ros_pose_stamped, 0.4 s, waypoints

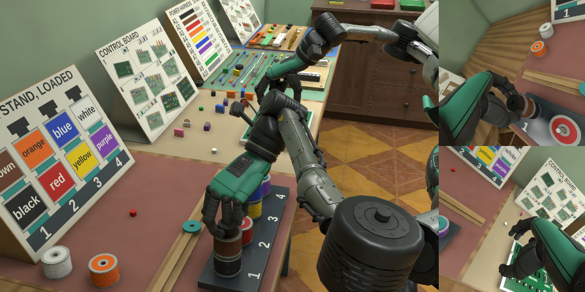R 493 -204 973, 0 0 -100, 100 0 0, 61, tips 15 9 124, 23 85 125, 6 84 125, -10 40 66, -21 39 60. L 491 233 925, 0 1 -100, -57 -82 -1, 29, tips 15 -25 125, 24 -69 126, 6 -69 126, -10 -40 66, -22 -39 60. Base. Camera 297 873 1436, 27 -84 -47, -95 -31 0
right_pose: {position: {x: 0.4930, y: -0.2037, z: 0.9730}, orientation: {x: -0.708, y: -0.706, z: 0.001, w: 0.002}}
right_gripper: {position: 0.0607}
right_thumb: {thumb_x: 0.0145, thumb_y: 0.0088, thumb_z: 0.1242}
right_index: {index_x: 0.0234, index_y: 0.0846, index_z: 0.1254}
right_middle: {middle_x: 0.0060, middle_y: 0.0843, middle_z: 0.1251}
right_ring: {ring_x: -0.0100, ring_y: 0.0401, ring_z: 0.0662}
right_little: {little_x: -0.0214, little_y: 0.0393, little_z: 0.0596}
left_pose: {position: {x: 0.4912, y: 0.2327, z: 0.9248}, orientation: {x: -0.954, y: 0.300, z: 0.004, w: 0.005}}
left_gripper: {position: 0.0286}
left_thumb: {thumb_x: 0.0152, thumb_y: -0.0254, thumb_z: 0.1246}
left_index: {index_x: 0.0241, index_y: -0.0693, index_z: 0.1259}
left_middle: {middle_x: 0.0064, middle_y: -0.0686, middle_z: 0.1258}
left_ring: {ring_x: -0.0100, ring_y: -0.0401, ring_z: 0.0664}
left_little: {little_x: -0.0215, little_y: -0.0391, little_z: 0.0599}
base: {forward: 0.0000, left: 0.0000, turn_left: 0.000}

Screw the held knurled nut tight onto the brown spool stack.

right_pose: {position: {x: 0.4928, y: -0.2038, z: 0.9731}, orientation: {x: -0.708, y: -0.706, z: 0.001, w: 0.002}}
right_gripper: {position: 0.0606}
right_thumb: {thumb_x: 0.0146, thumb_y: 0.0088, thumb_z: 0.1242}
right_index: {index_x: 0.0234, index_y: 0.0848, index_z: 0.1254}
right_middle: {middle_x: 0.0059, middle_y: 0.0843, middle_z: 0.1252}
right_ring: {ring_x: -0.0101, ring_y: 0.0400, ring_z: 0.0657}
right_little: {little_x: -0.0208, little_y: 0.0393, little_z: 0.0591}
left_pose: {position: {x: 0.4908, y: 0.2334, z: 0.9250}, orientation: {x: -0.799, y: 0.601, z: 0.004, w: 0.006}}
left_gripper: {position: 0.0105}
left_thumb: {thumb_x: 0.0164, thumb_y: -0.0435, thumb_z: 0.1193}
left_index: {index_x: 0.0220, index_y: -0.0570, index_z: 0.1226}
left_middle: {middle_x: 0.0060, middle_y: -0.0596, middle_z: 0.1222}
left_ring: {ring_x: -0.0099, ring_y: -0.0401, ring_z: 0.0621}
left_little: {little_x: -0.0205, little_y: -0.0401, little_z: 0.0556}
base: {forward: 0.0002, left: 0.0001, turn_left: 0.000}
